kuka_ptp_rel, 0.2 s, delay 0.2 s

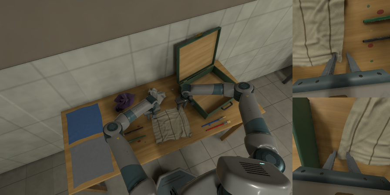R joints 80 37 -103 90 81 -71 56, 638 -228 13, 1 0 -100, 0 100 0, 40. L joints 78 15 -100 80 81 -75 66, 645 37 14, 0 0 -100, 0 100 0, 42. Torso joints 743. Base. Camera 139 231 1168, 52 -16 -84, -36 -93 -4

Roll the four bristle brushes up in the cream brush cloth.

R: PTP_REL {A1 2.01, A2 1.53, A3 0.63, A4 2.81, A5 1.34, A6 -1.62, A7 -1.79}
R: GRIP(44.4)
L: PTP_REL {A1 1.75, A2 1.34, A3 0.75, A4 2.75, A5 1.09, A6 -1.60, A7 -1.56}
L: GRIP(42.2)
